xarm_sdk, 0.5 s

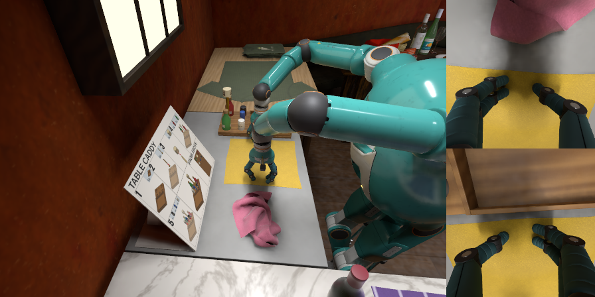R 451 -251 18, -3 1 -100, -100 1 3, 36, tips 0 -27 145, 12 26 147, -12 26 147. L 451 -2 17, -1 -1 -100, 100 0 -1, 37, tips 0 28 145, 12 -27 146, -12 -26 147. Base. Camera 484 718 711, 11 -78 -61, -99 -11 -4
right.set_servo_cartesian([451.4, -251.2, 17.8, 178.3, 0.6, -90.8])
right.set_gripper_position(246)
right.move_thumb(0.0, -27.5, 145.5)
right.move_index(11.5, 26.3, 146.7)
right.move_middle(-11.5, 26.0, 146.7)
left.set_servo_cartesian([450.8, -1.5, 16.9, -179.2, 0.3, 89.8])
left.set_gripper_position(248)
left.move_thumb(0.0, 27.5, 145.2)
left.move_index(11.5, -26.6, 146.5)
left.move_middle(-11.5, -26.3, 146.7)
base.move(0.0, 0.0, 0.0)

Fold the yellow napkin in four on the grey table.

right.set_servo_cartesian([441.4, -252.2, 14.4, 177.6, 0.5, -90.8])
right.set_gripper_position(132)
right.move_thumb(0.0, -19.0, 146.1)
right.move_index(11.5, 17.0, 146.7)
right.move_middle(-11.5, 16.6, 146.7)
left.set_servo_cartesian([442.7, -0.7, 13.9, -179.0, 0.3, 89.8])
left.set_gripper_position(145)
left.move_thumb(0.0, 20.3, 145.1)
left.move_index(11.5, -18.1, 146.2)
left.move_middle(-11.5, -16.9, 146.6)
base.move(-0.1, 0.0, 0.0)
